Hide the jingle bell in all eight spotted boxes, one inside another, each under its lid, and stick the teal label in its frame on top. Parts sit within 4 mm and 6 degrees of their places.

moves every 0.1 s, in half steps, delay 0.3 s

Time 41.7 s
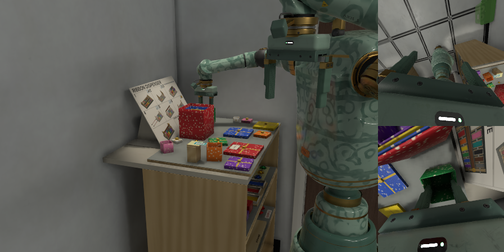C516 R518603664500600500417500555048e590536651 L552540412500600499439501579110e610514381

R492406475
R490420474501496498500
R487442464501496498500
R482460449498494499500e475486493 Le499500502
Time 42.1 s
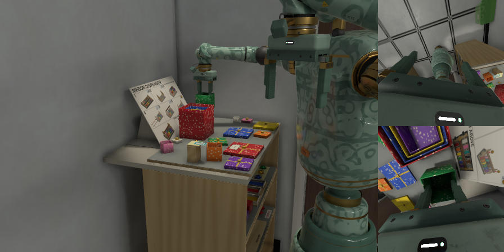C516 R517582660499600500416499554048e590534651 L552540412500600499439501579110e610514381

R474474430498492499500
R465480416500490500500
R466492411500490500500
R470498419500492500500
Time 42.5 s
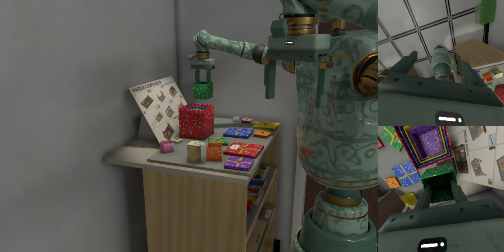C516 R514569652500600500414500551048e585532650 L552540412500600499439501579110e610514381

R478510441500494500500
R486520463500496500500
R495524481
R499520492499498502500
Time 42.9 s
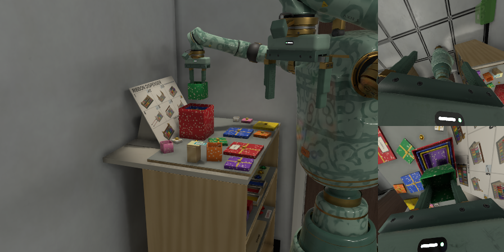C516 R507567634500600501411500545048e577530646 L552540412500600499439501579110e610514381

R500512497
hold
hold
R502498501
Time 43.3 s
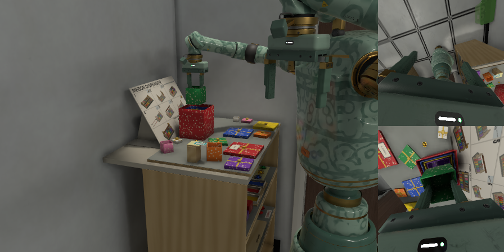C516 R505571629500600501410500543048e575531645 L552540412500600499439501579110e610514381

hold
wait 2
R503506500
R506518499
R504534498
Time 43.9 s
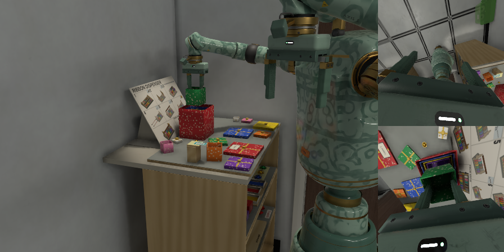C516 R505572629499600500410499543048e575531646 L552540412500600499439501579110e610514381

R502550501
R500562500
R500566500
R500568500
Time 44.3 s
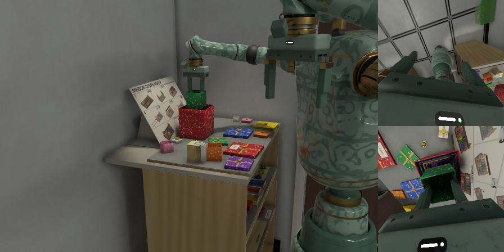C516 R506577629499600500410499543048e576532646 L552540412500600499439501579110e610514381

R502568501
R500566500
R500562500
R500550500
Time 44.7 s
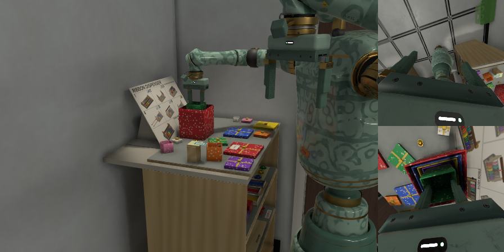C516 R506592629500600500410499543048e577536646 L552540412500600499439501579110e610514381

R500536500499502502500
R502524501
R503516500
R500508500
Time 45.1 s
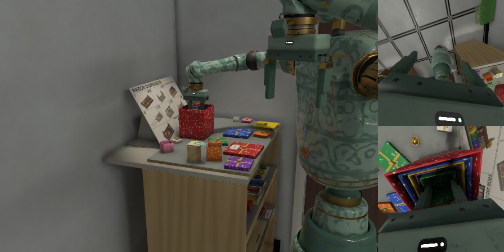C516 R506604629499600500410499543048e577539646 L552540412500600499439501579110e610514381

R500502500
hold
hold
R500500500500500500490
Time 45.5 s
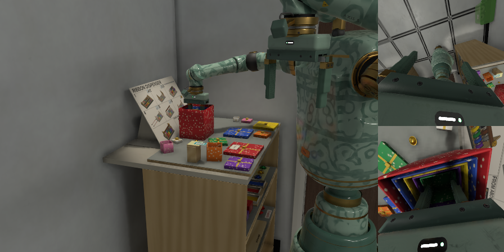C516 R506607629499600500410499544048e576540646 L552540412500600499439501579110e610514381

hold
hold
hold
R503492500
R503482500
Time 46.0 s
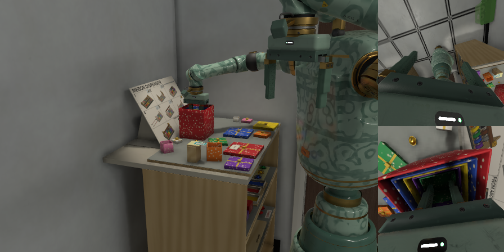C516 R506607629499600500410499544038e576540646 L552540412500600499439501579110e610514381

R500464500
R500442500
R501428498
R502424497
R503436487500504500484
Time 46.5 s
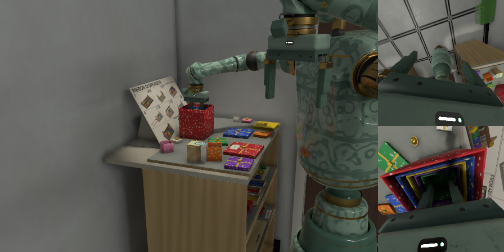C516 R506605629499600500410499544038e577539646 L552540412500600499439501579110e610514381

R506454474500512500500
R508470455498522499500e494484498
R513478436498530499500
R516482423500534500500
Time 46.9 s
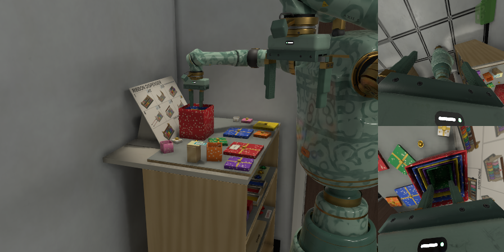C516 R506589628499600500411499545033e577536647 L552540412500600499439501579110e610514381

R517484418500538500500
R518488417498540499500
R517490414498540499500
R517498414498540499500
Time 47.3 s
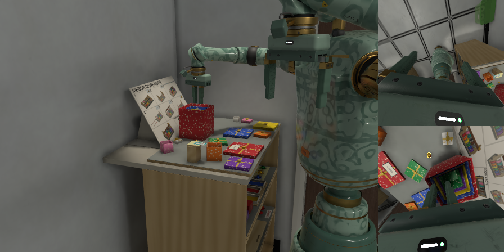C516 R508583615499600500421499561022e575533646 L552540412500600499439501579110e610514381

R516510416500540500500
R516520416500540500500
R516524416498540499500
R517528414497540500500
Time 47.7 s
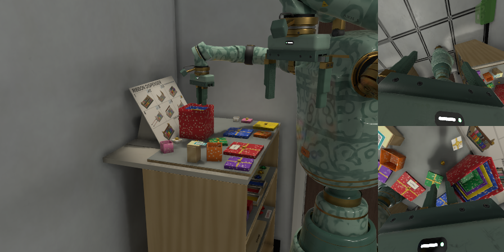C516 R512581597499600501442499581022e570532643 L552540412500600499439501579110e610514381

R516530413497540500500
R516534416498540499500
R516538416500540500500
R517540418499538502500
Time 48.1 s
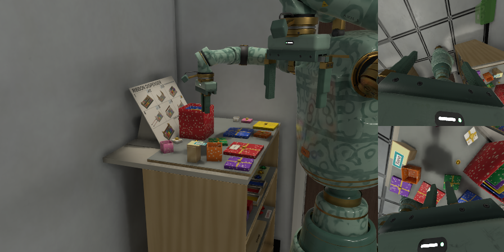C516 R515587579499600501468499595022e561532637 L552540412500600499439501579110e610514381

R514538424499534502500
R511540442497528500500
R507544462497518500500
R505542481500510500500
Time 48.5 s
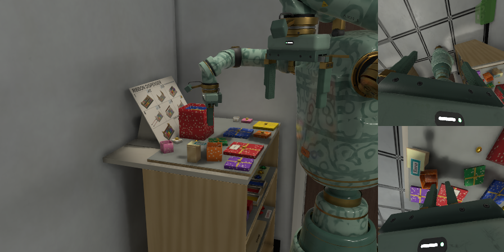C516 R519594563500600501493499600022e551533627 L552540412500600499439501579110e610514381

R502534494500504500500
R501522498
hold
hold
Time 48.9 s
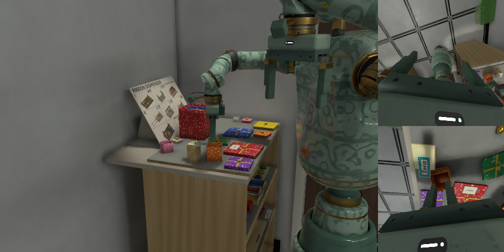C516 R521604552500600501511499599022e545536620 L552540412500600499439501579110e610514381

hold
R502506501
R504512501
R506522502
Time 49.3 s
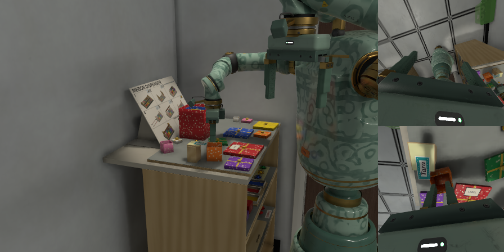C516 R521607552500600500512499599022e545538619 L552540412500600499439501579110e610514381

R506528502
R504526501
R503516500499500502515
R500508500
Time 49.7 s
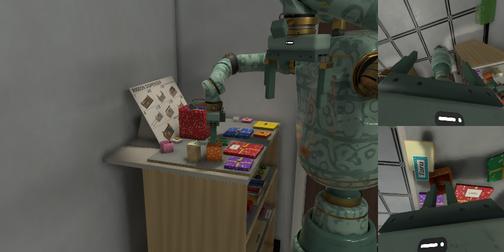C516 R522610552500600500512499599022e545540620 L552540412500600499439501579110e610514381

R500502500500500500500
hold
hold
hold
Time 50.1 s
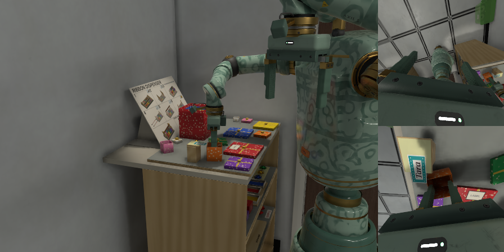C516 R522613552500600500512500599034e546542620 L552540412500600499439501579110e610514381

R507496498
R511492496
R516490492
R519492492
R514486496
R506476499
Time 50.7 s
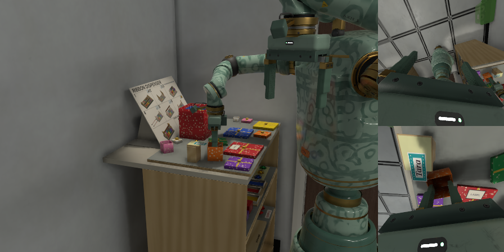C516 R523612552500600500512500599034e545542619 L552540412500600499439501579110e610514381

R500458500
R500440500
R500426500
R502424504
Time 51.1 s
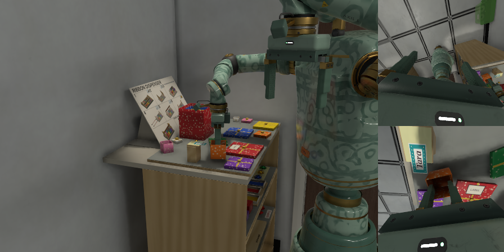C516 R526609551500600500512500599034e545540620 L552540412500600499439501579110e610514381

R498434519500502500500
R491446537500506500500
R485450560500508500500
R483450576500508500500
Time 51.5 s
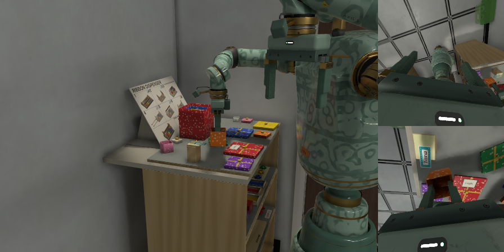C516 R525595551500600500512500599034e546531621 L552540412500600499439501579110e610514381

R481448587500510500500
R480450592501512498500
R479452593501512498500
R478456595500512500500
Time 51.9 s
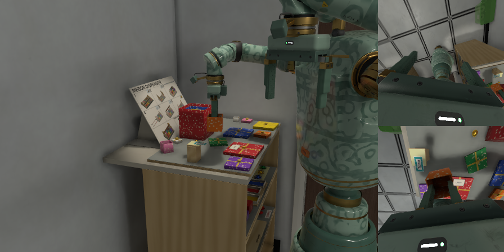C516 R522584562499600500517500599034e553526629 L552540412500600499439501579110e610514381

R477458597500512500500
R477462599501512498500
R476474601503512500500
R474486602502512501500
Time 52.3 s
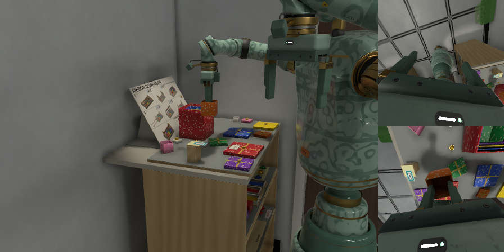C516 R518574582500600500525501597034e565524638 L552540412500600499439501579110e610514381

R476494604500512500500
R476500604501512498500
R477504597503512500500
R479508583502510501500
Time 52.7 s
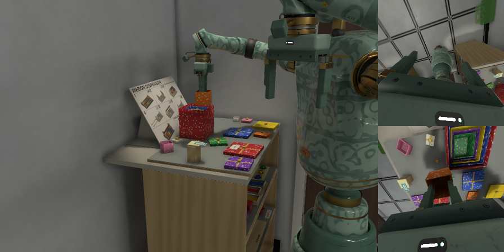C516 R512568603500600500533501594034e573525644 L552540412500600499439501579110e610514381

R484516562502508501500
R490524541
R495526522
R498522509502502501500
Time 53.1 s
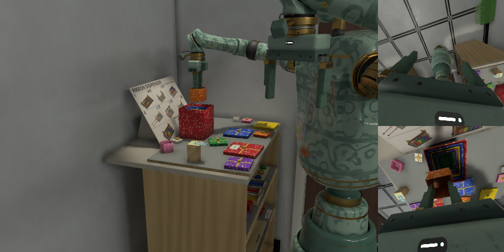C516 R507568623500600499541501591034e576527646 L552540412500600499439501579110e610514381

R499512502
hold
hold
R500506500502500501500
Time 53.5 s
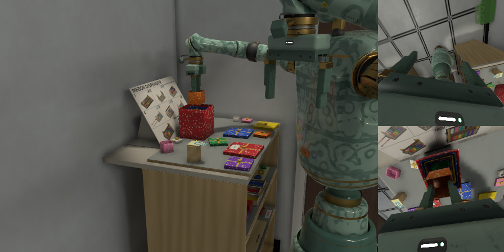C516 R506573629500600500543500590034e577529646 L552540412500600499439501579110e610514381

R499514502503500502500
R499530502
R500548500
R500562500
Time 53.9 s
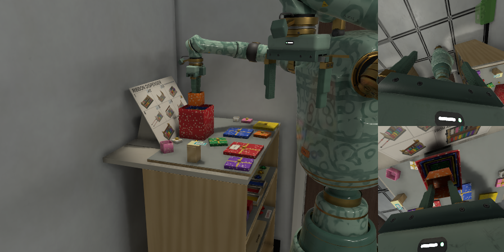C516 R506575629499600501543500590034e577529646 L552540412500600499439501579110e610514381

R500566500
R502566501
R502566501
R500564500
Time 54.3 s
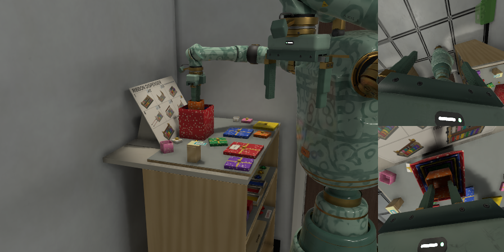C516 R505586629499600502543499590034e577532646 L552540412500600499439501579110e610514381

R500560500
R500548500
R501536498
R501524498
